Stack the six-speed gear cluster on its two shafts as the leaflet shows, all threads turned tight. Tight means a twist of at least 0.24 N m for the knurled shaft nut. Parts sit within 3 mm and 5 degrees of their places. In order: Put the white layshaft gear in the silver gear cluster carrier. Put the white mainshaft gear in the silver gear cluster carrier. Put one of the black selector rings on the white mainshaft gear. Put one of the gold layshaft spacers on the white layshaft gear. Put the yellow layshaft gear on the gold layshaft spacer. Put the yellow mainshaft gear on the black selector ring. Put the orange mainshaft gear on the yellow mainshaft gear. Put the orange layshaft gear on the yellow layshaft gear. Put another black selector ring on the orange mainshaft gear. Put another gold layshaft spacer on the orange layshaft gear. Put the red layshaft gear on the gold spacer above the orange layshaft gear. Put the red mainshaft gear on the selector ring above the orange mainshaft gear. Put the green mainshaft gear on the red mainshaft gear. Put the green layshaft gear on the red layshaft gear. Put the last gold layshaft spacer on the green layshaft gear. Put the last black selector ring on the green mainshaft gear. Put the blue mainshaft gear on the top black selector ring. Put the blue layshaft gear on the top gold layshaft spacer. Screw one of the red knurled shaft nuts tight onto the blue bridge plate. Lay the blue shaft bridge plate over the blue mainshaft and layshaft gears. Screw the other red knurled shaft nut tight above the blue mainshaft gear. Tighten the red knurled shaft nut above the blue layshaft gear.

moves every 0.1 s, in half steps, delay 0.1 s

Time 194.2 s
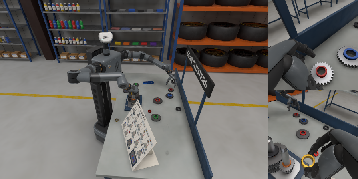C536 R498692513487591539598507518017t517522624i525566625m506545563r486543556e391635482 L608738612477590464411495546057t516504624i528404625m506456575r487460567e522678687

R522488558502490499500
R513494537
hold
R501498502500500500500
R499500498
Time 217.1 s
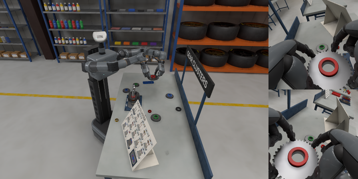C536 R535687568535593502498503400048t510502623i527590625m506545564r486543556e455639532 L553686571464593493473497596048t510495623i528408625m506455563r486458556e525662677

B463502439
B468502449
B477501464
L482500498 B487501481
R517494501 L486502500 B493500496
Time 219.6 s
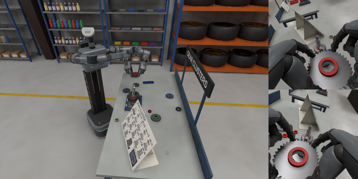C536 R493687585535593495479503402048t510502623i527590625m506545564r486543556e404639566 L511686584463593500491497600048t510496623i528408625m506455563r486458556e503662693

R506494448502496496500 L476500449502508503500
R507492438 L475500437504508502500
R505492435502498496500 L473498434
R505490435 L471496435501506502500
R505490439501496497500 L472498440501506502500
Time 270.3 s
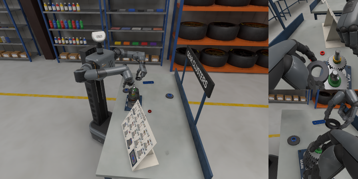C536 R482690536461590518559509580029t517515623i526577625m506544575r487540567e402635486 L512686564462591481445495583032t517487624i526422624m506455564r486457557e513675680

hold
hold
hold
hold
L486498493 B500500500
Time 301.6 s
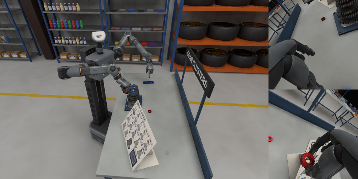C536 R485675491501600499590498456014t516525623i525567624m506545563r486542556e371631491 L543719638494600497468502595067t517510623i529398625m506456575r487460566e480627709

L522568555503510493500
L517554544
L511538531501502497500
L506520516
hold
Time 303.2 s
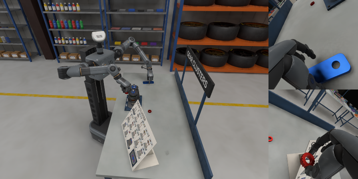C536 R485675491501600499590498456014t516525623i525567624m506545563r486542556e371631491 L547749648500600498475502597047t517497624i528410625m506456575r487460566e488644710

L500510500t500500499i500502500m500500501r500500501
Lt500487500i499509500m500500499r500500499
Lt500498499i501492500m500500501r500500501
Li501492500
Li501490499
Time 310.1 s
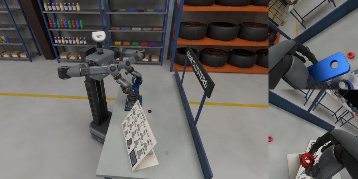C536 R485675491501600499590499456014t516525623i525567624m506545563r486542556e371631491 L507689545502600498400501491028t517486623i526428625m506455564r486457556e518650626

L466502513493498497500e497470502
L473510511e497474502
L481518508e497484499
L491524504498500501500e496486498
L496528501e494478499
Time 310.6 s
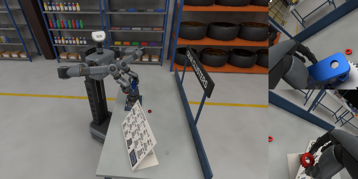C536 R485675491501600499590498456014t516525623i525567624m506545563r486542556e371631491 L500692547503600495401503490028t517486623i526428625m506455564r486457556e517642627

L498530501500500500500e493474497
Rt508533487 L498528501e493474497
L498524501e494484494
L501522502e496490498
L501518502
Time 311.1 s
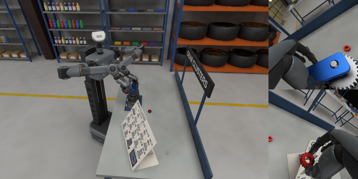C536 R485675491501600499590498456014t516525623i525567624m506545563r486542556e371631491 L500700547503600495401503490028t517486623i526428625m506455564r486457557e515637626

L500514500
L500508500
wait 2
Lt501489499i499510498
L498500501t501496500i500503500
Lt500501500i500499500
L497500499i500499500
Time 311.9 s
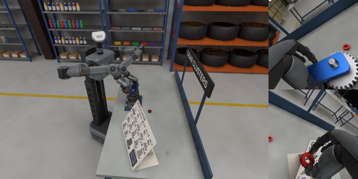C536 R485675491501600499590498456014t517525623i525567624m506545563r486542556e371632491 L500702547503600495401503490029t517486623i526426625m506455564r486457556e515637626

L497500499t500502500i500499500
L497496499t500503500i500499500
L497482499t500506500i500493500m500500502r500501502
R501500504500498500500 L498466501t500506500i501489499m500501505r500501505
R508506519500492500500 L500454507t500503500i501491500m500502507r500501505e492456513
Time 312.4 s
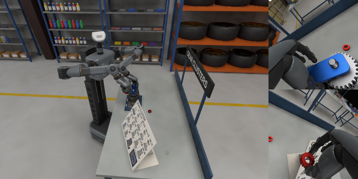C536 R485675491501600499590499456014t517525623i525567624m506545563r486542556e371632491 L499700547503600495400503490037t517491623i526421625m506455565r487458558e515636626

R516512535500484500500 L504448517i500496500m500501507r500501506e488442522
R520514544500474500500 L511444534t500499500m500500506r500501505e497456543
R520516549500466500500 L520446552i500501500r500501504e504472564
R522516551500464500500t507527491i498472488r500501500 L527446566501508504500e508478591
R523516549502464499500t506519495i498479492m500500499r500501499 L531444575499516510500m500500501r500500501
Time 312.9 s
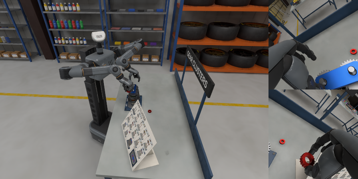C536 R489678501501600500597499477014t517525623i525567624m506545563r486542556e375632490 L502686556503600494400502491040t517492623i527415625m506456574r487460566e514626635

R522516548502464499500t505513497i498484495 L536446579497524514500r500500501
R520516549500464500500t504514497 L540454579497528514500
R520516549500464500500m500500501 L550468579496528515500
R522518548502464499500 L561486577494528513500
R522518548502464499500 L571510568493528512500
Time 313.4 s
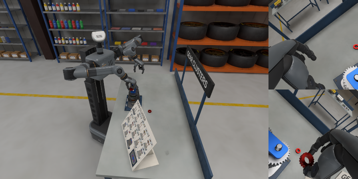C536 R495683514501600500599499512017t519523624i525567624m506545562r486543555e383632488 L513674577489599492402490516040t517492623i527415625m506456574r487460567e512626672

R521516546500464500500t502516496i499485495r500500501e541498497 L576530560494528509500
R521516546500464500500 L570542559492526506500
R521516546500466500500 L564550561489524502500
R520516544501474502500 L554554567488524501500
R517514539502482499500 L546554573487524499500
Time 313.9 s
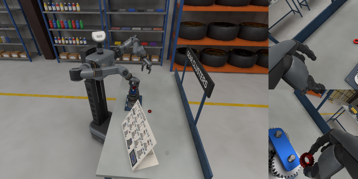C536 R502688527501600501590499544016t519523624i525567624m506545563r486543556e394633486 L532684594480597488410487541040t517492623i527415625m506456575r487460567e499633698

R508508523 L537554577487524494500
R502500506500498500500t501516496 L530554578488522493500
L523548574490520492500
R499500498 L520542566493516493500
L515536552495510496500
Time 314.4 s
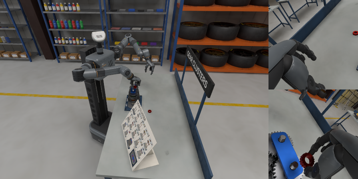C536 R503689532501600501587499549016t517523623i525567624m506545563r486543556e399634486 L541698615482597482420496560040t517492623i527415625m506456575r487460567e481633711

L511526538
L506514520
L502504506
hold
hold
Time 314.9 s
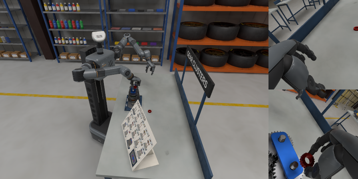C536 R503689532501600501587499549016t517523623i525567624m506545563r486543556e399634486 L544703622482596481422498562040t517492623i527415625m506456575r487460567e477632713

hold
hold
L499500498
hold
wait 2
R490500507
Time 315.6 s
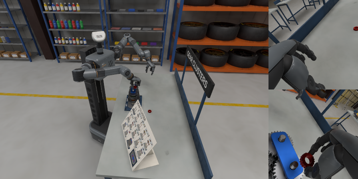C536 R503689531501600501587499549016t517523623i525567624m506545563r486543556e399634486 L543703622482597481422498562040t517492623i527415625m506456575r487460567e477632713

R483504511501500502500
R482514509
R487524506
R495530503
R500530500
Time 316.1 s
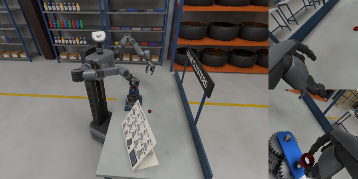C536 R500693533500600502587499549016t517523623i525567624m506545563r486543556e397635486 L543703622482597481422498562040t517492623i527415625m506456575r487460567e477632713

R500526500
R498520501498502501500e506498501
R497510499498516501500
R499502498500530500500
R499502498500536500500t504520495i499482494
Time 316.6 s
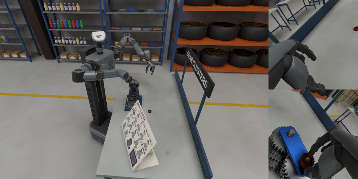C536 R500698533500600501590500544016t516523623i525566624m506545563r486543556e398635486 L543703622482597481422498562040t517492623i527415625m506456575r487460567e477632713

R496502498500536500500t504524493i498479492
R496502498500536500500t505527492i498476490
R497502499500538500500t506530490i498473488
R497500499499538498500t507533488i497470486
R496500498499536498500t508535487i497469485
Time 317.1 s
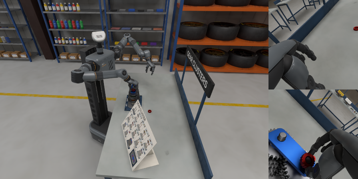C536 R499698533500600501599500512015t514524623i525566624m506545563r486543556e396636485 L543703622482597481422498562040t517492623i527415625m506456575r487460567e477632713

R497500499498536501500
R497500499498534501500t508527491i498474489
R499500498500520500500t508520495i498481493m500500499r500500499
Rt508514497i499486496
R500500500t507517496i498484495
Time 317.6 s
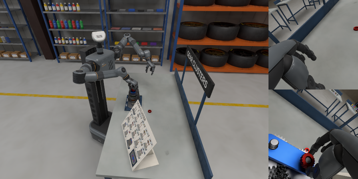C536 R498698533501600501598499482015t514524623i525566624m506545563r486543556e399637485 L543703622482597481422498562040t517492623i527415625m506456575r487460567e477632713

R501500502500500500500t506521494i498481493m500500501
Rt505525493i498477491r500500501
R501502502t504520495i498481493
R501500502t501507499i499494498m500500499r500499500
Rt500499500i500501500r500500499
Rt501499500i500502500
Rt501498500i500502500
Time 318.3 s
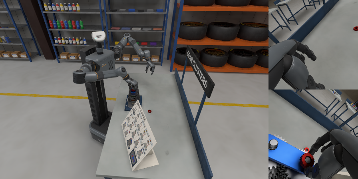C536 R498698533501600501598499482017t516522623i525567624m506545562r486543556e399637485 L543703622482597481422498562040t517492623i527415625m506456575r487460567e477632713

Rt501498500i500502500
R497502502499500503500t501494500i501506501m500499502r500499502
R486502507498500508500t501490500i501510501m500499506r500499505e501488502
R475500509498498511500t500492500m500498507r500500506e498484504
R476498489498486508500t500496500i501506500m500499507r500499505
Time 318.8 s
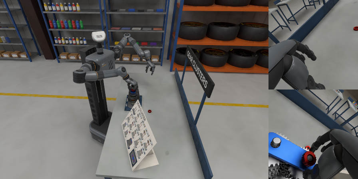C536 R496699534497600500598503482030t517514624i526577625m506544566r487542559e399637485 L543703622482597481422498562040t517492623i527415625m506456575r487460567e477632713

R476500468501472504500m500500506r500499505
R468500463501466502500t500501500m500501505r500499504
R463500474500466500500r500499504
R469500489500472500500i499491500
R478500507501480502500i499489500m500500501
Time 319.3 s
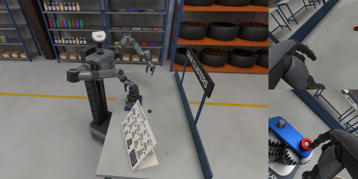C536 R490699527495600498600505507037t517512623i527588625m506544574r487541566e388635486 L544703621482597481422498562040t517492623i527415625m506456575r487460567e477632713

R486500519501484502500i499490500e491514497
R489502524501482502500e495542489
R489502519500484500500e494562487
R494502516500480500500i501505500e497562488 L501500502
R501502523501472502500i501506500 L501500502
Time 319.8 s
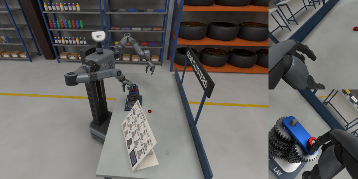C536 R486698529495600497598505521029t517513624i526572624m506544575r487541566e384642485 L543703622482597481422498562040t517492623i527415625m506456575r487460567e477632713

R514502529501466502500i501508500
R531500525500464500500i501509501 L503502501
R544500512500464500500i501510501
R553502493500464500500i501510501
R548502475500466500500
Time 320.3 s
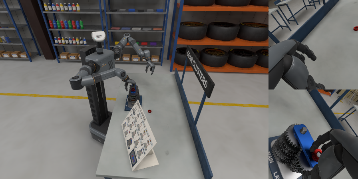C536 R492699535495600496586506551033t517513624i527580625m506544575r487541566e392650483 L543703622482597481422498562040t517492623i527415625m506456575r487460567e477632713

R537500461500466500500i500503500
R519498456502464499500i500497500
R500498457502466499500i500495500 L497498499
R484498465500466500500
R470500477500464500500i499491499
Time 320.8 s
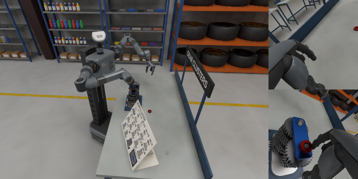C536 R499698524497600495565505576037t517513624i527588625m506544575r487541566e401653483 L544703622482597481422498562040t517492623i527415625m506456575r487460567e477632713

R462502497501462502500i499488499
R455500523501460502500i499488499
R467498541498460501500
R496500548498462501500i500503501e539510505 L497498507
R525502541499464503500i500504501e560508508
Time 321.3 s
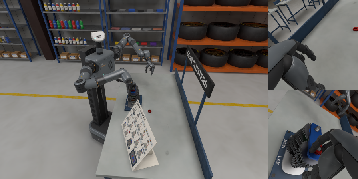C536 R491698526499600495536505593030t517513624i526574624m506544575r487541566e401655483 L542702621483597481422498562040t517492623i527415625m506456575r487460567e477632713

R543504529501464502500i501505501 L507504500
R550502514500466500500i501506501
R554502498500466500500i500502500
R547500483500466500500 L501500497
R533500471499466498500
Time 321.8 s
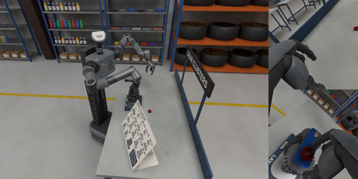C536 R503699531500600495502505600034t517513624i527583625m506544575r487541566e420659487 L543703622482597481422498562040t517492623i527415625m506456575r487460567e477632713

R512500463499474498500i500497500
R488500460500486500500
R466500467498494501500i500494500
R443500480i499493499
R433500501e456490481 L488494493
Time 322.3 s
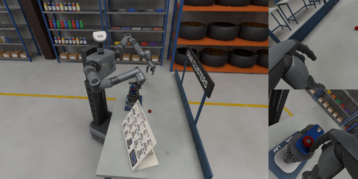C536 R505698524501600495487505599030t517513623i526574625m506544575r487541566e425659489 L545704622482596481421497562040t517492623i527415625m506456575r487460567e477632713

R448502530500498500500i501507501e468494488
R483502547i501509501 L498498504e499504503
R517502551i501508501 L507504510e497504502
R539502537i501505500 L508504509
R550500514500500500500
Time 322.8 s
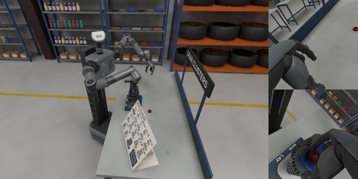C536 R498698532501600495486505599034t517513624i527582625m506544575r487541566e420659487 L543703622482597481422498562040t517492623i527415625m506456575r487460567e477633713

R541502490i500499500
R527500468i500498500
R507498457i500498500 L498498497
R489498455i500495500 L498500497
R467500464i499492500e465490483
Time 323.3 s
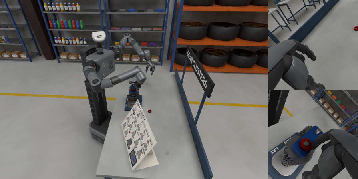C536 R507699527502600495486505599036t517513624i527586625m506544575r487541566e428660491 L544703622482596481421498562040t517492623i527415625m506456575r487460567e477633713

R444500477i499491500
R429502494 L488492493
R439502524 L486490493
R475502545i501509501 L496496501
R515500552i501506500 L507504510
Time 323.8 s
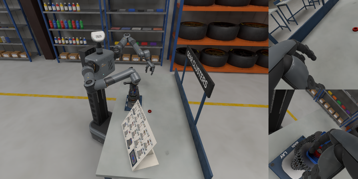C536 R495698526502600495487505599031t517513624i526576625m506544575r487541566e418659486 L542702620482597481422498562040t517492623i527415625m506456575r487460567e478633713

R541502540 L509506511
R550500517 L503504505
R543500488 L499500498
R528500467
R509500456 L498498497
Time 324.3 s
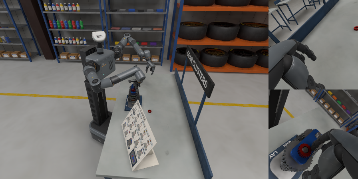C536 R506699531501600495485505599033t517513624i527582625m506544575r487541566e427660490 L544703622482597481422498562040t517492623i527415625m506456575r487460567e477632713

R489500455i500496500e482494491
R468500463e465490483
R446502476i499492500 L496496493
R430502496
R441500523500496500500i500504501 L487492494
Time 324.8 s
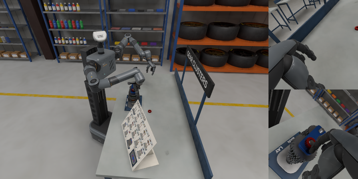C536 R502698523501600495487505599029t517513623i526571624m506544575r487541566e423658488 L545704622482596481422497562040t517492623i527415625m506456575r487460567e477632713

R474500544i501508502
R514502553i501505501 L506504508
R524502547i500503500 L508506509
R509500535500498500500i500501499 L503502505
R494502521504498502500
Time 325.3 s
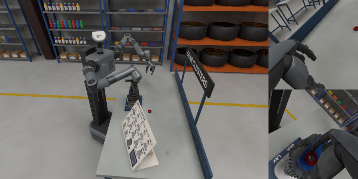C536 R499699534501600494486506599033t517513624i527580625m506544575r487541566e421659488 L544703622482596481422498562040t517492623i527415625m506456575r487460567e477632713

R499502510509500503500 L495496496
R505502504508502502500 L498498497
hold
R503500501503500501500
R500500500
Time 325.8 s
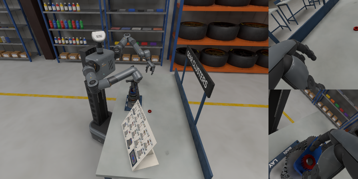C536 R499699536500600499486501599033t517513624i527580625m506544575r487541566e423661488 L544703622482597481422498562040t517492623i527415625m506456575r487460567e477632713

hold
hold
R502498484493500497500
R508498473489500498500
R523498477492500498500
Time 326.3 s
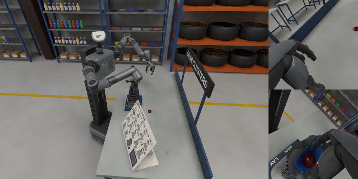C536 R499699534501600497486503599033t517513624i527580625m506544575r487541566e423661488 L543703622482597481422498562040t517492623i527415625m506456575r487460567e477632713

R536500486e527490511
R536500474e524490511
R524500460i500494500
R501500454i499491500
R476500456i499489500
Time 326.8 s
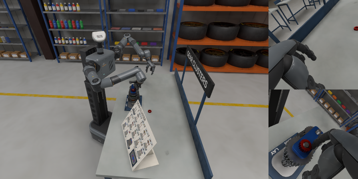C536 R507699528501600495486505599036t517513623i527587625m506544575r487541566e428659490 L544703622482596481421498562040t517492623i527415625m506456575r487460567e477633713

R453502469i499489500 L494498494
R433502482i499487500 L490494492
R433500508501494502500i500497500
R459500532i500504501
R499500546i501505500 L503502505
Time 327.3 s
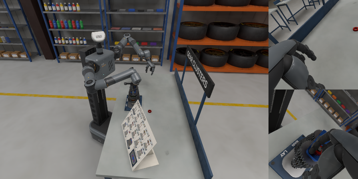C536 R496699524502600495487505599029t517513624i526573625m506544575r487541566e418659487 L542702620482597481422498562040t517492623i527415625m506456575r487460567e478633713

R529502548i501506500 L509506511
R543502532500498500500 L506504508
R549500506i500501500
R540500481 L501500497
R526502463i500497500e517492508
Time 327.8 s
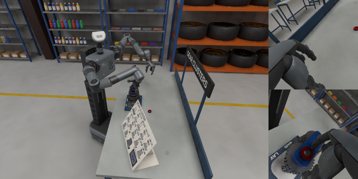C536 R504699532501600495485505599034t517513624i527583625m506544575r487541566e425660489 L543703622482597481422498562040t517492623i527415625m506456575r487460567e477633713

R504500456 L499500496
R485500455i499493500
R461502463i499491500 L497498495
R442502471i499490500 L493496493
R438502469i500496500 L487492492
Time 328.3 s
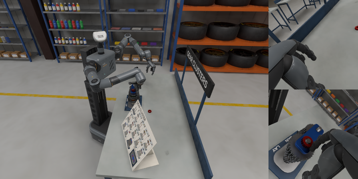C536 R506699524502600495488505599030t517513623i526575624m506544575r487541566e425659489 L545704623482596481421497562040t517492623i527415625m506456575r487460567e477633713

R457500476500496500500i500503501
R472498504i500504500
R475500538i500504500 L508504509
R486502558 L507504510
R497500560i500502500e512498504
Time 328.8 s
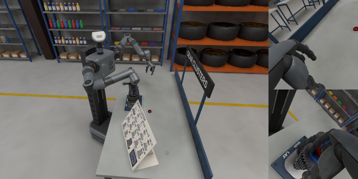C536 R494699524501600495486505599032t517513624i526579625m506544575r487541566e415659486 L544703622482597481422498562040t517492623i527415625m506456575r487460567e477633713

R517500554506498501500e534502511
R532502541509500503500
R528504524508500504500 L502502499
R512502507 L503502498
hold
